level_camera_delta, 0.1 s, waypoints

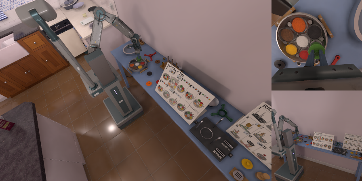R -132 910 1055, 0 100 0, -6 0 100, 14. Base. Camera 993, -15 82 55, 98 18 0

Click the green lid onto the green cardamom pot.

R500526497500500500493 B501500500
